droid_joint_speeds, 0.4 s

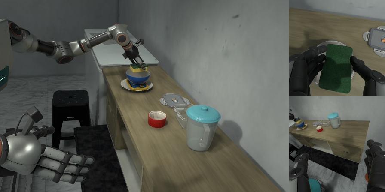R joints 15 56 21 100 -76 82 -121, 525 -415 328, 57 70 -43, 72 -68 -15, 126, tips 0 -75 145, 23 74 147, 0 74 147, -23 74 147. L joints 33 55 1 77 -144 81 -78, 642 679 153, 50 34 -80, 47 -88 -8, 52, tips 0 37 145, 23 -30 146, 0 -32 146, -23 -34 147. Torso joints 698. Base. Camera 699 -920 717, -1 90 -43, 100 5 7

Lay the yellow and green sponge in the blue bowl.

[0.00, 0.00, 0.00, 0.00, 0.00, 0.00, 0.00, 0.00, 0.000, 0.000, 0.000, 0.000, 0.000, 0.000, 0.000, 0.000, 0.000, 0.000, 0.000, 0.000, -0.01, 0.01, 0.01, -0.11, -0.04, -0.07, 0.03, 0.71, 0.000, 0.000, 0.000, 0.000, 0.000, 0.000, 0.000, 0.000, 0.000, 0.000, 0.000, 0.000, 0.001, 0.000, 0.000, 0.000]
